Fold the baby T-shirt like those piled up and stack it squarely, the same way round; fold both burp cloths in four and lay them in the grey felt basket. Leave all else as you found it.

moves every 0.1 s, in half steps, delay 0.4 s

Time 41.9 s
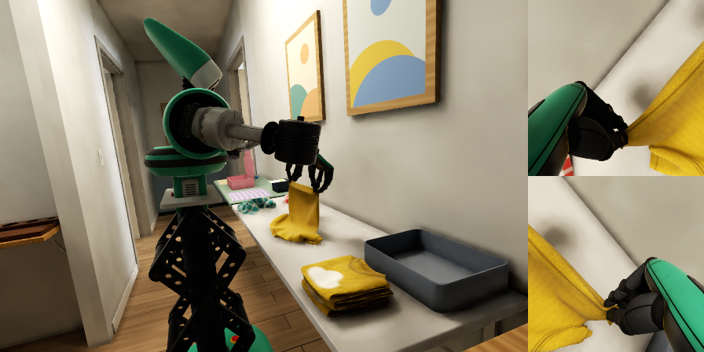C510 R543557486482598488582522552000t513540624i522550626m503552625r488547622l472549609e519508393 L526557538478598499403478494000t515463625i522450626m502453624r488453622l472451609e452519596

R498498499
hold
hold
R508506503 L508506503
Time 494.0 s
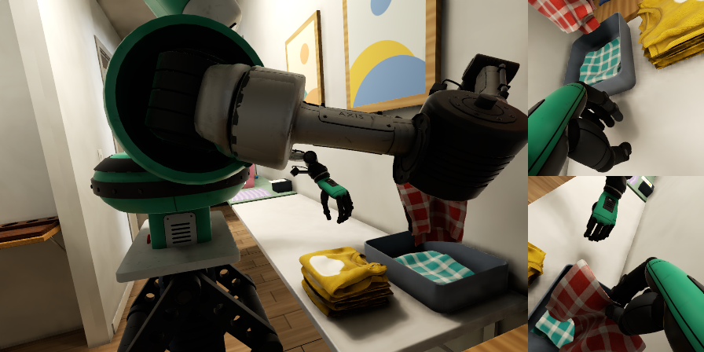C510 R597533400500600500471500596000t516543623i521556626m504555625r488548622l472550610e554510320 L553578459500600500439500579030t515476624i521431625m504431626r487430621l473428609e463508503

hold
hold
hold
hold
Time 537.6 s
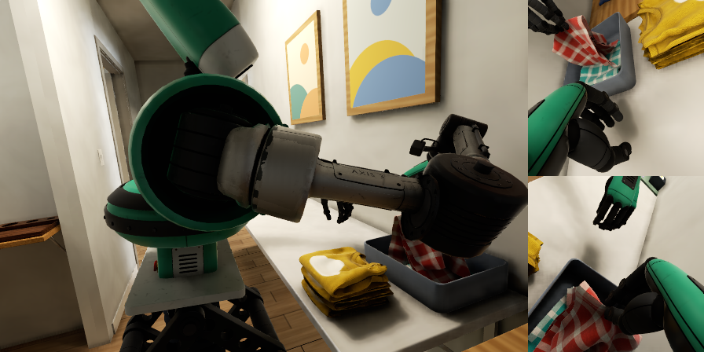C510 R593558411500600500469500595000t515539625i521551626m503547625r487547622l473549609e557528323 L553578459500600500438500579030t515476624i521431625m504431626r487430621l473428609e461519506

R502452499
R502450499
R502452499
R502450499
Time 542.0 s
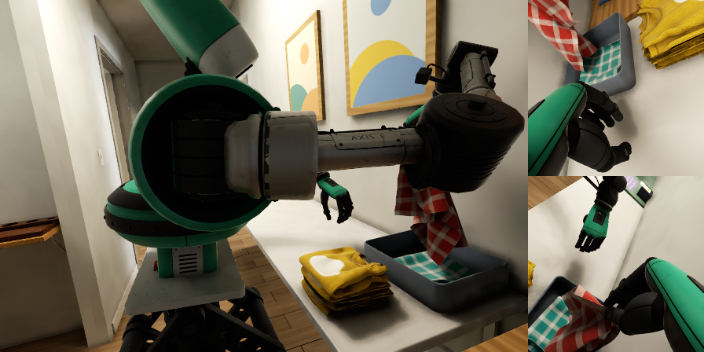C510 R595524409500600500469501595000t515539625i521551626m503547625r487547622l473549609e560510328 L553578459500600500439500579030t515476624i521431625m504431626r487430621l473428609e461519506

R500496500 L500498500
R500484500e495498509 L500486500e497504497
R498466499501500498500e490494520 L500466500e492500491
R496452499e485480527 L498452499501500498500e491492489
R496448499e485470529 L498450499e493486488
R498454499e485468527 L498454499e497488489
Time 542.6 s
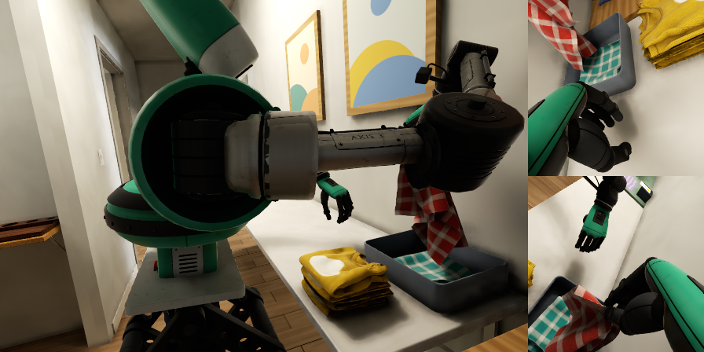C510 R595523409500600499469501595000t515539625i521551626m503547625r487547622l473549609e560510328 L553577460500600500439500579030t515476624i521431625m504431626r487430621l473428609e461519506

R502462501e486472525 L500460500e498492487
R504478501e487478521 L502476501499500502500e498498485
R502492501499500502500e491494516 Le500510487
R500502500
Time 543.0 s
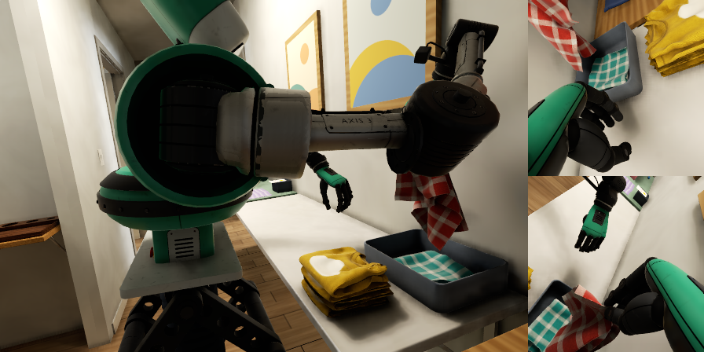C510 R595513409501600500469500595000t515539625i521551626m503547625r487547622l473549609e557506334 L553567460501600500439500579030t515476624i521431625m504431626r487430621l473428609e460517504

hold
hold
hold
hold
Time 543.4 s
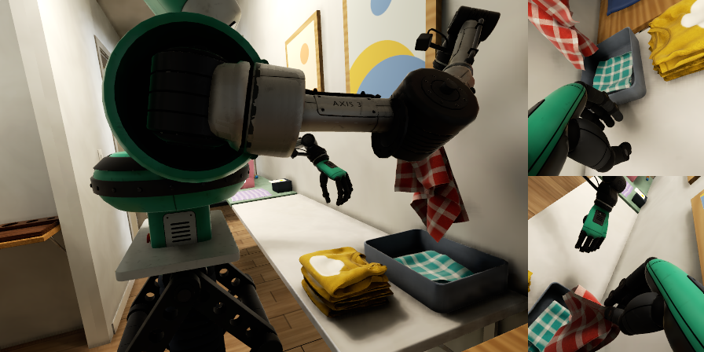C510 R595509409500600500469500595000t515539625i521551626m503547625r487547622l473549609e554502338 L553563460500600500439500579030t515476624i521431625m504431626r487430621l473428609e459517501

hold
hold
B499502500
R500498500 B498507500
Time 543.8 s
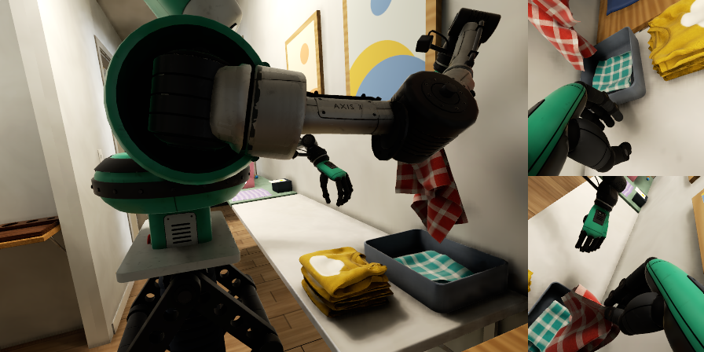C510 R595509409500600500469500595000t515539625i521551626m503547625r487547622l473549609e555502338 L553563460500600500439500579030t515476624i521431625m504431626r487430621l473428609e459518501

B497513500
B496519501
L496500505 B495525501
B494530501
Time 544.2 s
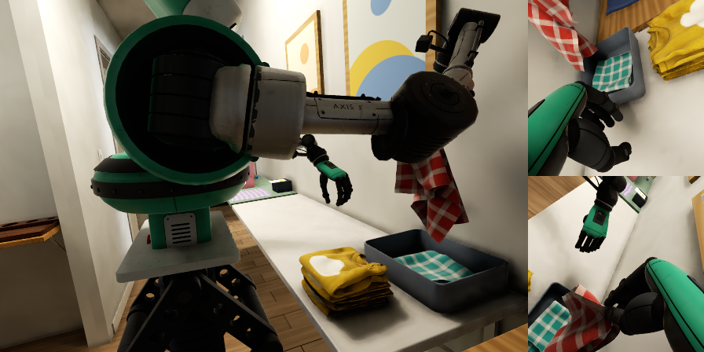C510 R595509410500600500469500595000t515539625i521551626m503547625r487547622l473549609e554502339 L553563460500600500439500579030t515476624i521431625m504431626r487430621l473428609e459517501

B493534501
B492538501
B491542501
B490546502
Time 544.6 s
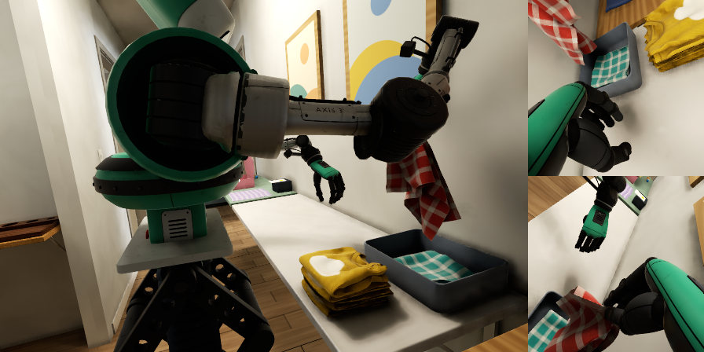C510 R590509418500600500469500595000t515539625i521551626m503547625r487547622l473549609e550502346 L548563468500600500439500579030t515476624i521431625m504431626r487430621l473428609e455517508

B489548502
B489550501
B489551501
B489552502
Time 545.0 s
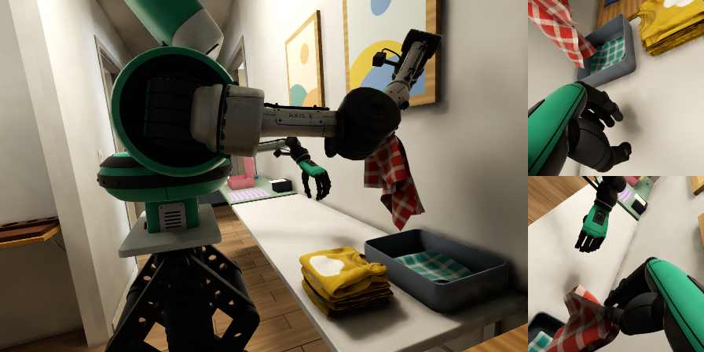C510 R582509434500600500468500595000t515539625i521551626m503547625r487547622l473549609e542502361 L539563484500600500438500579030t515476624i521431625m504431626r487430621l473428609e447517523

B488552502
B489551502
B489550502
B490548501
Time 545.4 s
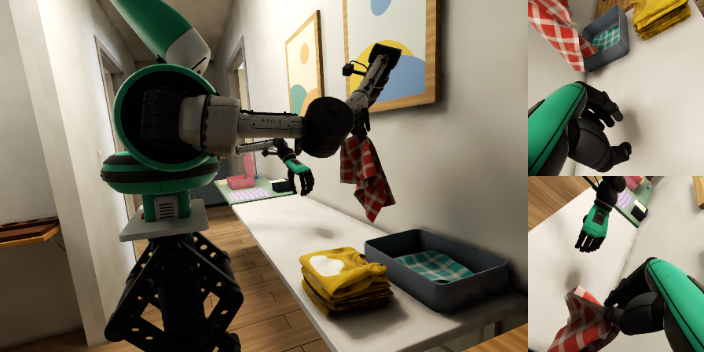C510 R570509455500600500468500595000t515539625i521551626m503547625r487547622l473549609e532502381 L527563504500600500438500578030t515476624i521431625m504431626r487430621l473428609e435517542

B490545501
B491542502
B492538501
B493534501
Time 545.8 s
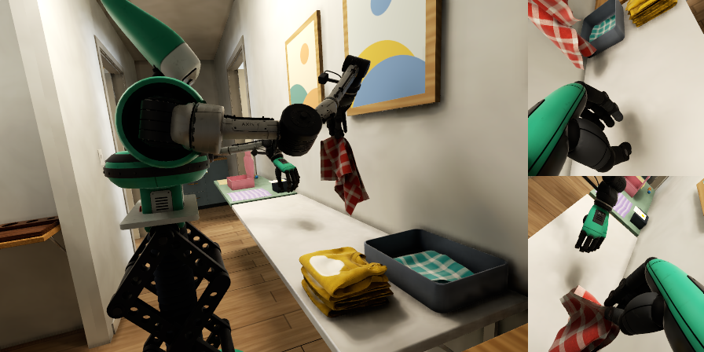C510 R559509475500600500467500595000t515539625i521551626m503547625r487547622l473549609e520502401 L515563525500600500437500578030t515476624i521431625m504431626r487430621l473428609e423517562

B493529501
B494524501
B496519501
B497513500
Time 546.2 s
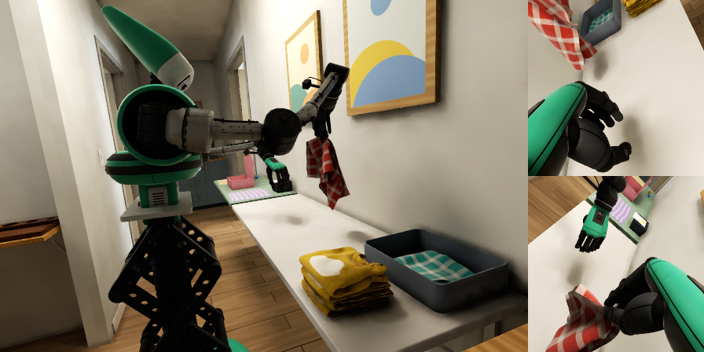C510 R549509492500600500467500594000t515539625i521551626m503547625r487547622l473549609e511502418 L506563541500600500437500578030t515476624i521431625m504431626r487430621l473428609e413517578

B498507500
hold
hold
hold
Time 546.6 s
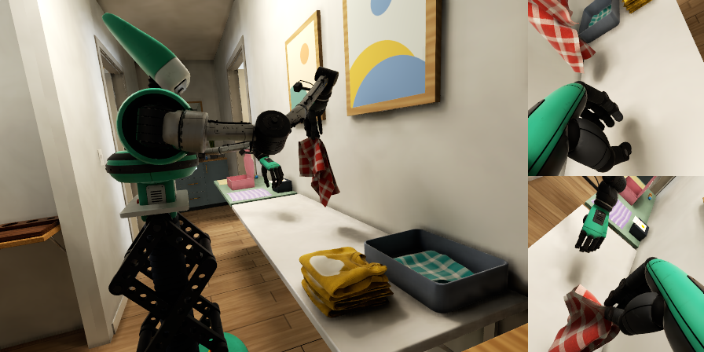C510 R544509501500600500467500594000t515539625i521551626m503547625r487547622l473549609e506502428 L500563550500600500437500578030t515476624i521431625m504431626r487430621l473428609e407517588

hold
hold
hold
hold
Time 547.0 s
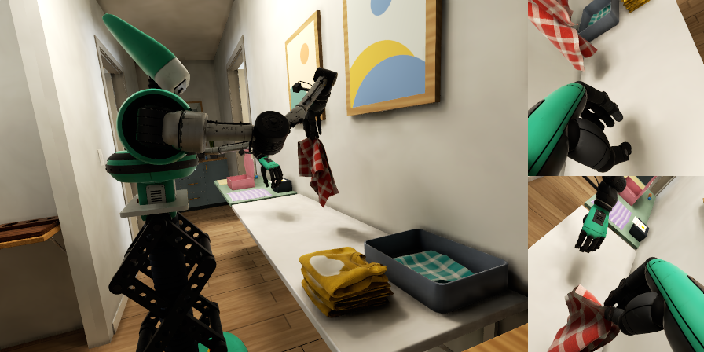C510 R544509501500600500467500594000t515539625i521551626m503547625r487547622l473549609e505502429 L500563550500600500437500578030t515476624i521431625m504431626r487430621l473428609e406517589

hold
hold
hold
hold
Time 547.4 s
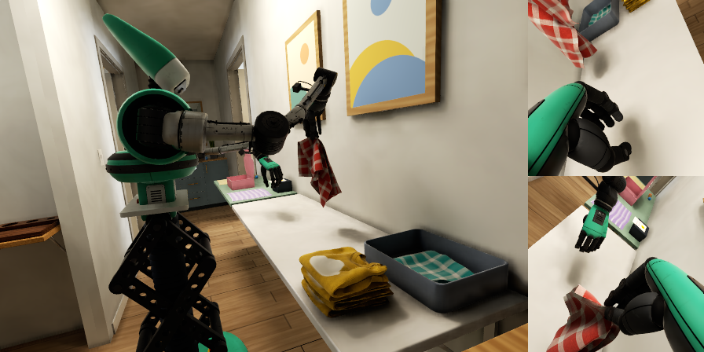C510 R544509501500600500467500594000t515539625i521551626m503547625r487547622l473549609e505502429 L500563550500600500437500578030t515476624i521431625m504431626r487430621l473428609e406517589

hold
hold
hold
hold
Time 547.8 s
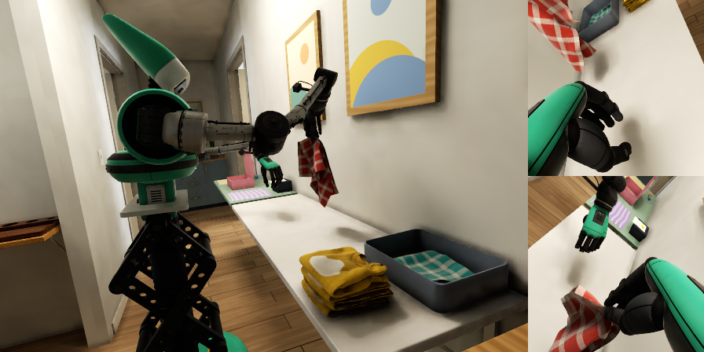C510 R544509501500600500467500594000t515539625i521551626m503547625r487547622l473549609e505502429 L500563550500600500437500578030t515476624i521431625m504431626r487430621l473428609e406517589

hold
hold
hold
hold
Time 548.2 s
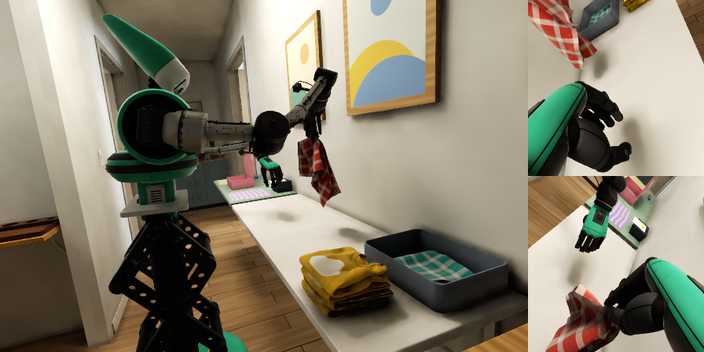C510 R544509501500600500467500594000t515539625i521551626m503547625r487547622l473549609e505502429 L500563550500600500437500578030t515476624i521431625m504431626r487430621l473428609e406517589

hold
hold
hold
hold
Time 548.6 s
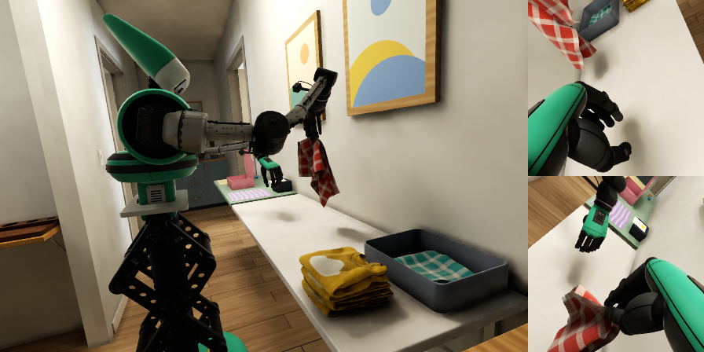C510 R544509501500600500467500594000t515539625i521551626m503547625r487547622l473549609e505502429 L500563550500600500437500578030t515476624i521431625m504431626r487430621l473428609e406517589

hold
hold
hold
hold
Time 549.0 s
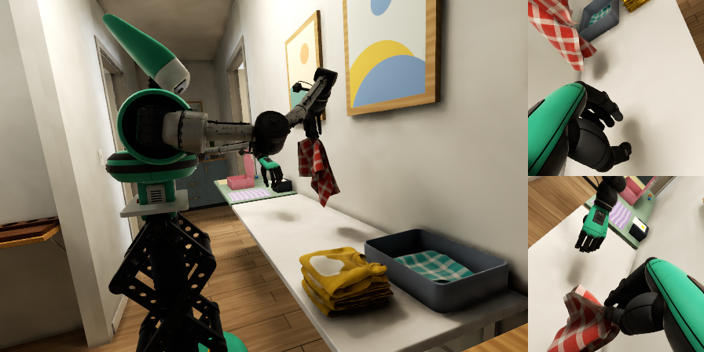C510 R544509501500600500467500594000t515539625i521551626m503547625r487547622l473549609e505502429 L500563550500600500437500578030t515476624i521431625m504431626r487430621l473428609e406517589

hold
hold
hold
hold
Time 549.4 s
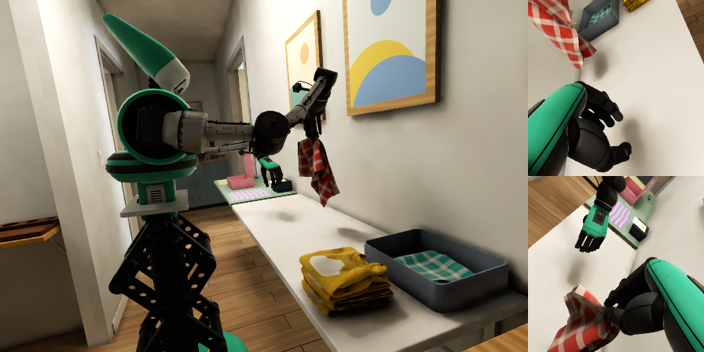C510 R544509501500600500467500594000t515539625i521551626m503547625r487547622l473549609e505502429 L500563550500600500437500578030t515476624i521431625m504431626r487430621l473428609e406517589

hold
hold
hold
hold
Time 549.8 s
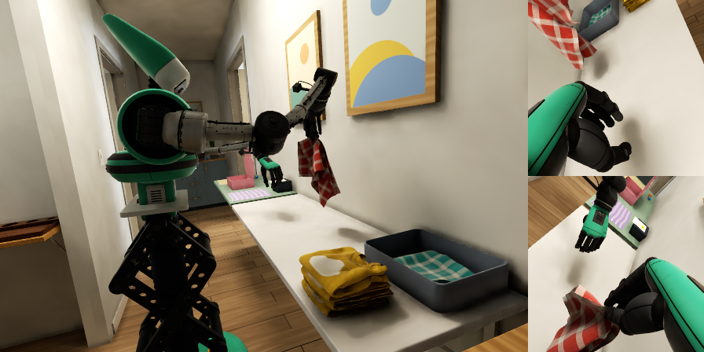C510 R544509501500600500467500594000t515539625i521551626m503547625r487547622l473549609e505502429 L500563550500600500437500578030t515476624i521431625m504431626r487430621l473428609e406517589

hold
R488500492e502506482
R472500484e504514463
R458502475500502500500e500528456
R447506470e496538454
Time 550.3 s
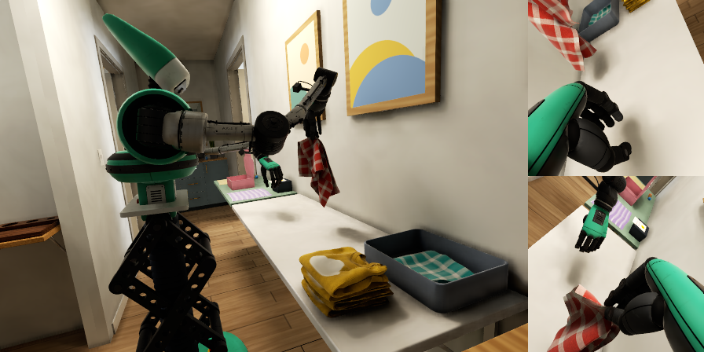C510 R544509501500600500467500594000t515539625i521551626m503547625r487547622l473549609e505502429 L500563550500600500437500578030t515476624i521431625m504431626r487430621l473428609e406517589

R445508469499502502500
R447510470499502502500e494530454
R451512471e495518446
R453514472e493518451
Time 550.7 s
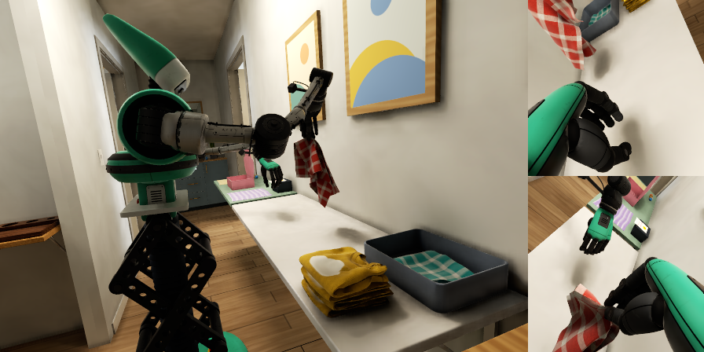C510 R538509498501600500467500595000t515539625i521551626m503547625r487547622l473549609e505506423 L500563550500600500437500578030t515476624i521431625m504431626r487430621l473428609e406517589

R454514474e490522461
R456518475
R458526475
R460536474
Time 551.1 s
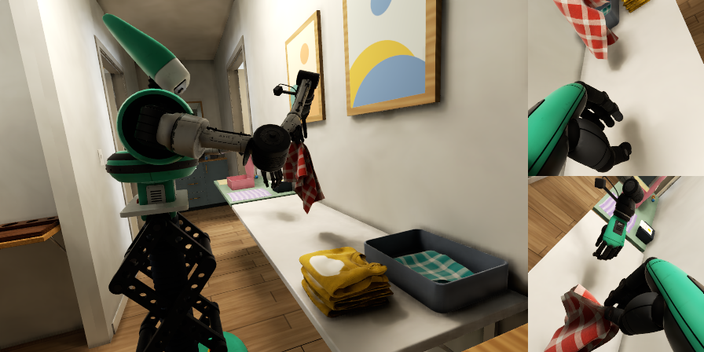C510 R527511492501600500469500595000t515539625i521551626m503547625r487547622l473549609e504512412 L500563550500600500437500578030t515476624i521431625m504431626r487430621l473428609e406517589

R463544477
R468550481
R484552492
R497554501
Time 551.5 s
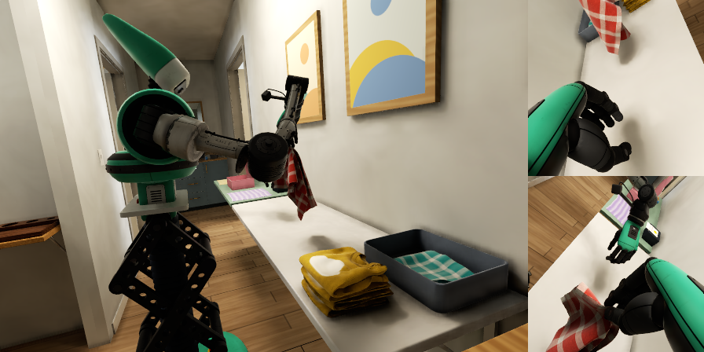C510 R517516486501600500469500595000t515539625i521551626m503547625r487547622l473549609e501517404 L500563550500600500437500578030t515476624i521431625m504431626r487430621l473428609e406517589

R508554513
R514554521
R517550527
R520544528
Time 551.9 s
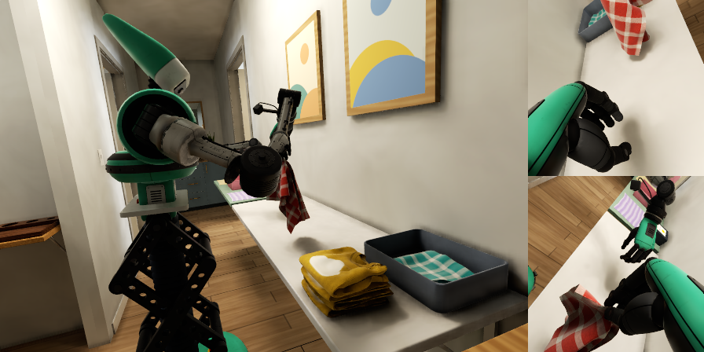C510 R511526482500600500469500595000t515539625i521551626m503547625r487547622l473549609e496524396 L500563550500600500437500578030t515476624i521431625m504431626r487430621l473428609e406517589

R524540529
R527538532
R531536533
R532536536
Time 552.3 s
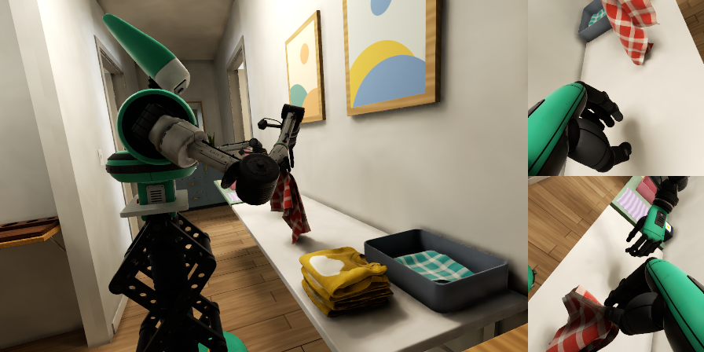C510 R513538486500600500469500595000t515539625i521551626m503547625r487547622l473549609e494528398 L500563550500600500437500578030t515476624i521431625m504431626r487430621l473428609e406517589

R534534537
R535534535
R535534535
R535534533
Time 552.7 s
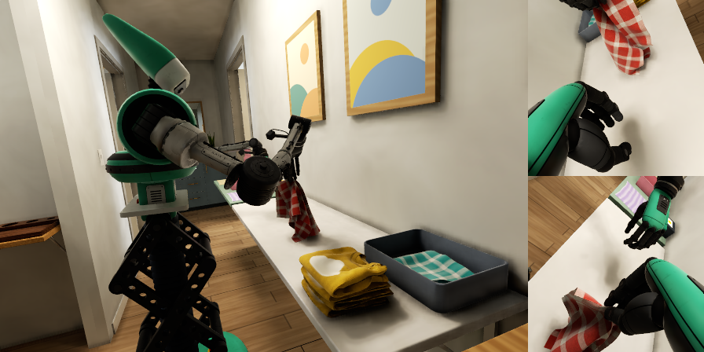C510 R519547493499600499469500595000t515539625i521551626m503547625r487547622l473549609e495530404 L500563550500600500437500578030t515476624i521431625m504431626r487430621l473428609e406517589

R535534533
R534534530
R534534530
R534534530
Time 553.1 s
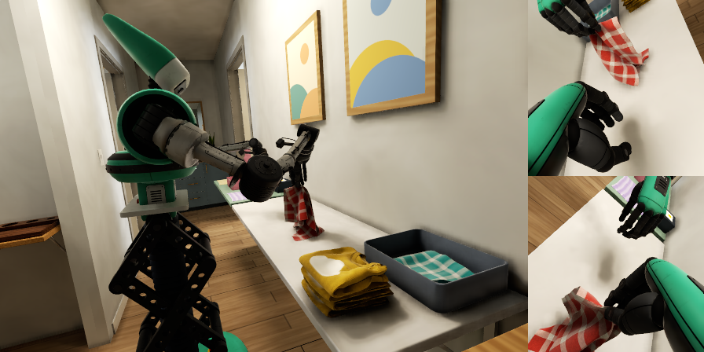C510 R527555501499600499469500595000t515539625i521551626m503547625r487547622l473549609e496530412 L500563550500600500437500578030t515476624i521431625m504431626r487430621l473428609e406517589

R534536530
R537534529
R539534530
R537532527
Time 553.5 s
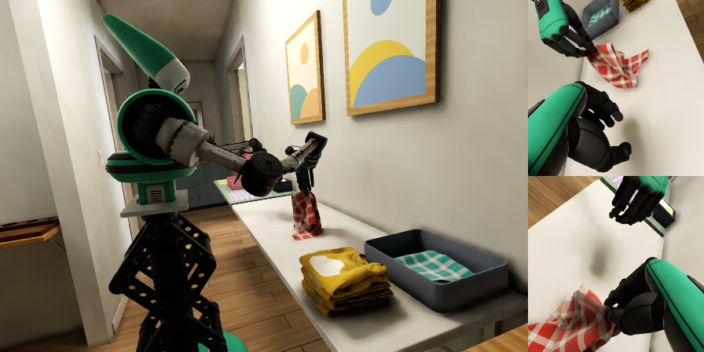C510 R535563508499600500469500595000t515539625i521551626m503547625r487547622l473549609e496529421 L500563550500600500437500578030t515476624i521431625m504431626r487430621l473428609e406517589

R530524523
R522516516
R512508508
hold
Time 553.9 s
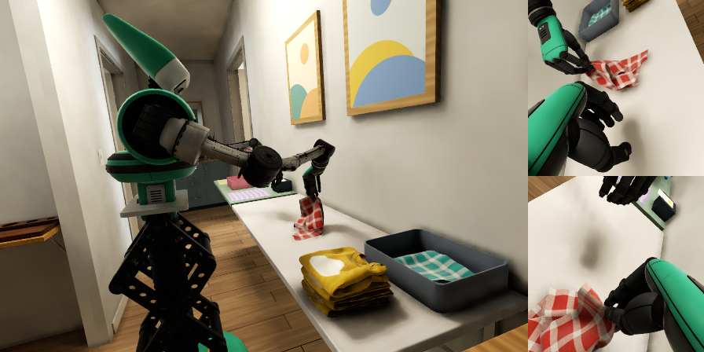C510 R543571515499600500469500595000t515539625i521551626m503547625r487547622l473549609e497524433 L500563550500600500437500578030t515476624i521431625m504431626r487430621l473428609e406517589

hold
hold
hold
hold
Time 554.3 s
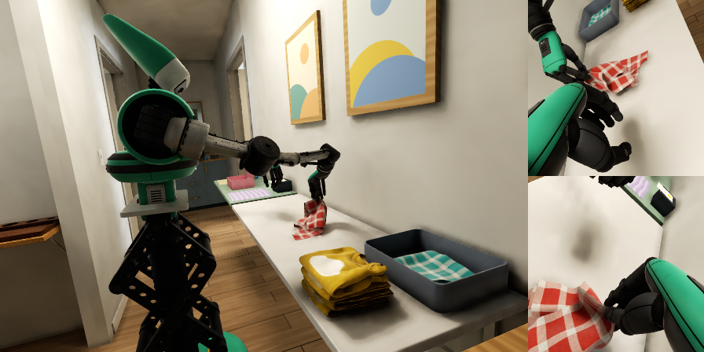C510 R547575519499600500469500595000t515539625i521551626m503547625r487547622l473549609e496518443 L500563550500600500437500578030t515476624i521431625m504431626r487430621l473428609e406517589

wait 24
R500502500498500499500i497475488
R501504503494500498500t504528486i498484493m501497497r499506500l498505501
R502506507491500497500t501504497i500504499m500512501r500513501l497515501
R502510507489500494500t500484500i500519501m500521501r499522501l499524501
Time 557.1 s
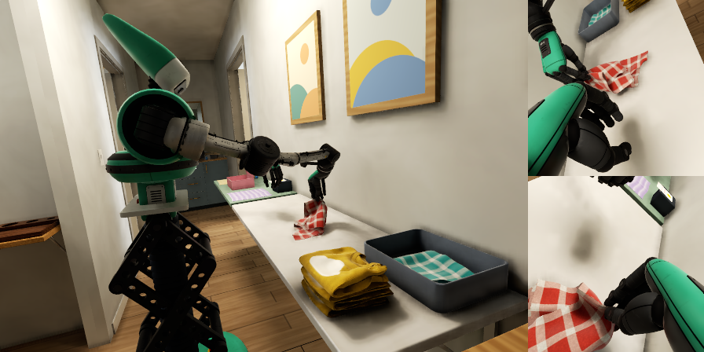C510 R548575518500600500469500595000t515539625i521551626m503547625r487547622l473549609e496519443 L500563550500600500437500578030t515476624i521431625m504431626r487430621l473428609e406517589

R502510507489500494500t500480500i501522499m500525501r500522500l501519500
R503508505489500496500t500480501i500520499m501516500r501513499
R501506503491500497500t500492500i500509499r501506499l501505499
R499504502493500496500i500502500
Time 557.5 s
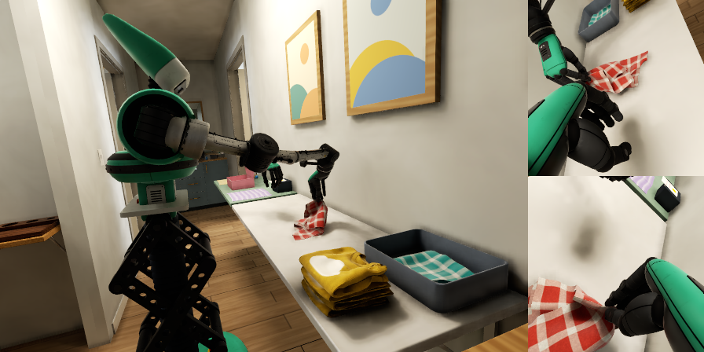C510 R548576519501600495469505595000t515539624i521553626m503553625r487556623l471558610e495516446 L500563550500600500437500578030t515476624i521431625m504431626r487430621l473428609e406517589

hold
hold
hold
hold
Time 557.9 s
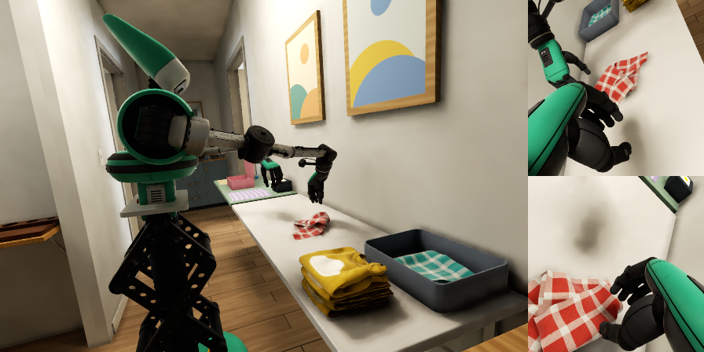C510 R548578520504599487469513594039t515520624i521574625m504573626r488573622l472574610e493510454 L500563550500600500437500578030t515476624i521431625m504431626r487430621l473428609e406517589

hold
R500500500
R502500494 L499502497t500504500i500496500m500496499r500496500l500496500
R499498485e518530451 L500504494500498500500
R494500468501500503500e527548412 L502508488500496500500m500496500
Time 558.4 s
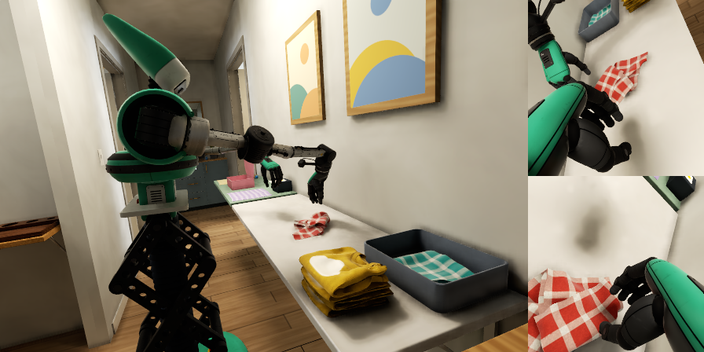C510 R548579520505599487469514594038t515520624i521574625m504573626r488574622l472576610e493510455 L500563550500600500437500578030t515476624i521431625m504431626r487430621l473428609e406517589

R487500451505500504500e525552399 L502512482500494500500
R486498441505500504500e516548400 L501516479500492500500
R486494441506500502500e507538414 L501514479500492500500
R485496442505500504500e499536426 L501516479500492500500
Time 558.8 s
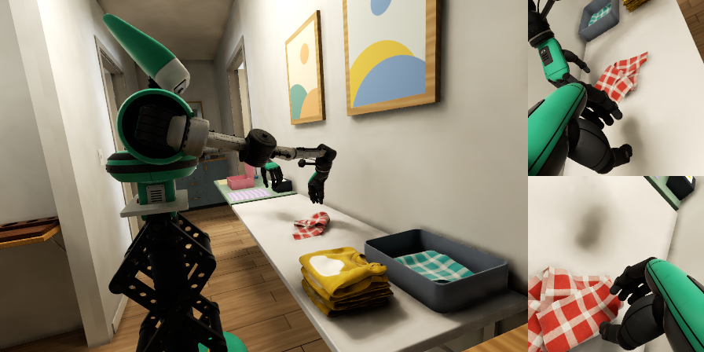C510 R548578518506599487469515594038t515520624i521574625m504573626r488574622l472576610e494513450 L500563550500600500436500577037t515479624i521427625m504428625r487427622l473425610e406518589

R487494443505500504500 L502514482500492500500
R487496443505500504500 L502516480500492500500
R489494444505500504500 L502514480501492498500
R490496442505500504500 L501514479498492499500
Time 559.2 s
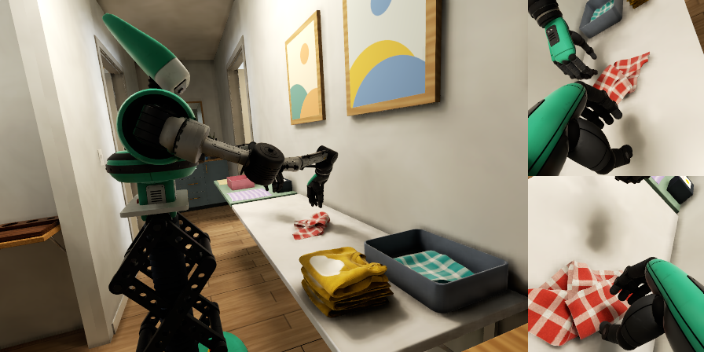C510 R545578506504599491469510595038t515520624i521574625m504573626r488574622l472576610e498523429 L500567545500600500432500573038t515480624i521427625m504426625r487426622l473425609e406519589

R488496441505500504500 L501516479498492499500
R487496443503500503500 L501516479500492500500
R489494444503500503500 L502514482500494500500
R489496450504500501500 L501512484500494500500
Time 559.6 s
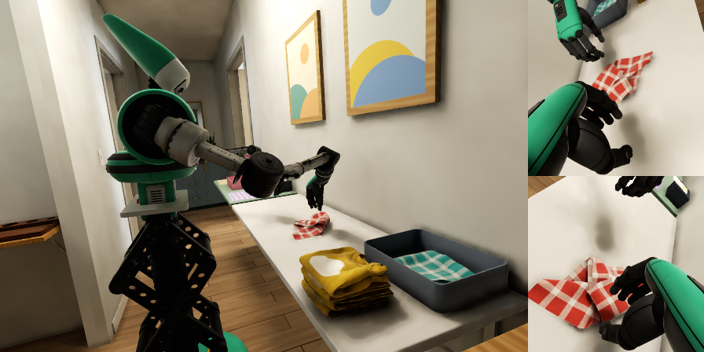C510 R543577493502600495469506595038t515520624i521574625m504573626r488574622l472576610e497528414 L501570541500600500427500569038t515480624i521427625m504426625r487426622l473425609e406521588

R492498461504500501500 L501512485500494500500
R496498475
R497498491501500503500 L499502497
L500500500
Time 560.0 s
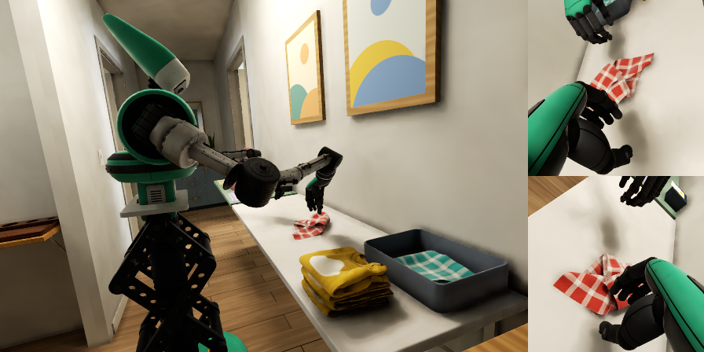C510 R540575481501600498469502595038t515520624i521574625m504573626r488574622l472576610e494531402 L501574537500600500424500565038t515480624i521427625m504426625r487426622l473425609e407523587

R500500500
hold
hold
R496500501 L504500489500492500500
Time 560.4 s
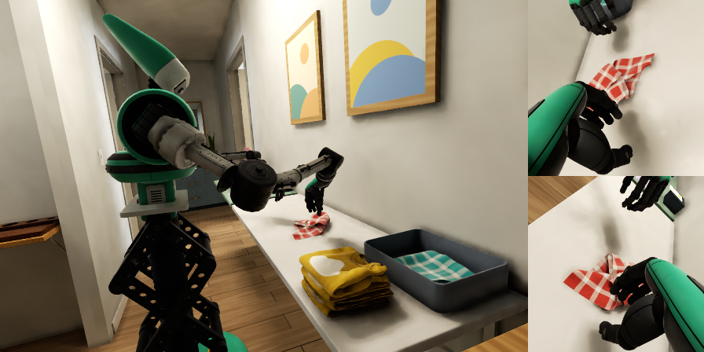C510 R539575477500600500469500595038t515520624i521574625m504573626r488574622l472576610e492531396 L501575535500600500423500563038t515480624i521427625m504426625r487426622l473425609e407524586

R487500500 L509502478502484501500
R482504498498500499500 L513504466502478501500
R478508497 L518506459500472500500
R475512498 L521510454500470500500
R475514500 L521514454502470501500
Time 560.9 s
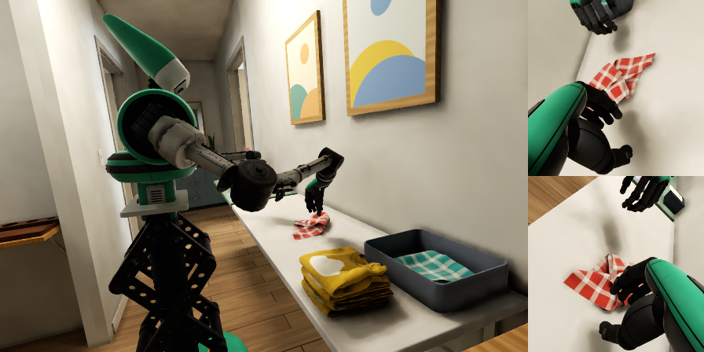C510 R539575477500600500469500595038t515520624i521574625m504573626r488574622l472576610e492531396 L502575534500600500421500561038t515480624i521427625m504426625r487426622l473425609e408525586

R477518501498500499500 L520518458502472501500
R481522500 L521520461500472500500
R483524501 L521522461500474500500
R480526502 L520524460501476503500
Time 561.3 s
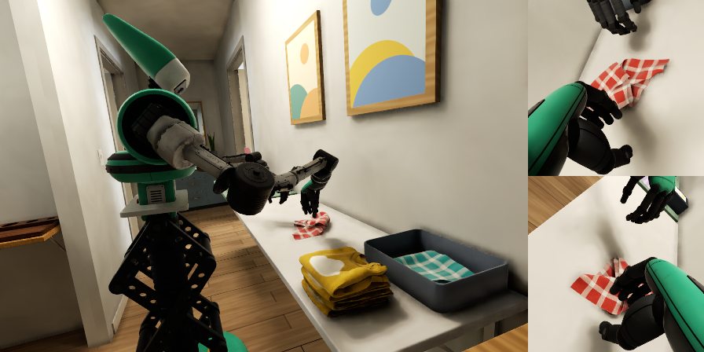C510 R534577476500600499469501595038t515520624i521574625m504573626r488574622l472576610e490533393 L506577526499600500411499545038t515480624i521427625m504426625r487426622l473425609e413530582

R482526503498498499500 L519528462501478503500
R484528503 L521530463500478500500e528524461
R486530504498500499500 L523532463500478500500
R486534504 L525534464502478501500
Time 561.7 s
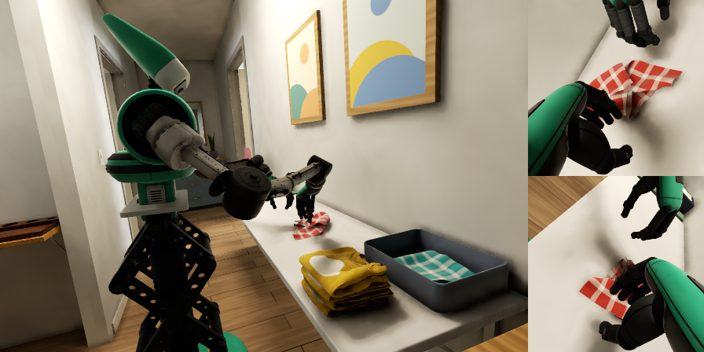C510 R530582476500600498469502595038t515520624i521574625m504573626r488574622l472576610e488535391 L510581517498600500403498525038t515480624i521427625m504426625r487426622l473425609e419538574

R489542503499500497500 L519540468502482501500
R491546501 L514544475500488500500
R495540503e496506505 L508542488
R497532501 L503532499500498500500
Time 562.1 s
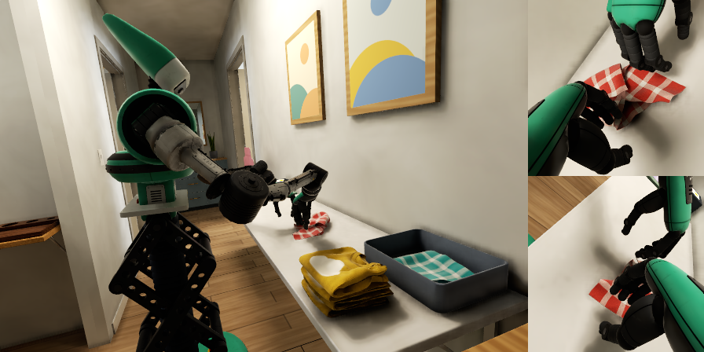C510 R526588477501600497469503595038t515520624i521574625m504573626r488574622l472576610e486537391 L515588509497600500400497508038t515480624i521427625m504426625r487426622l473425609e426544565

R501516503 L499516502
L498504499
R500498500500500500500
hold
